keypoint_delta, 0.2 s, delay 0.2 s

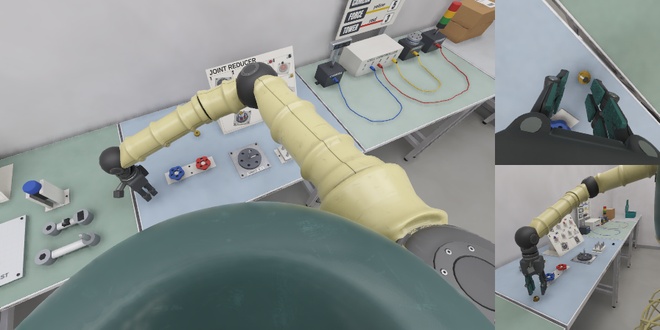R -402 805 354, 1 100 0, -78 0 63, 42. Base. Head -12 60. Camera 857, 0 86 51, 100 0 0

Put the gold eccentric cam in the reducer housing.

R495506500 B500500500
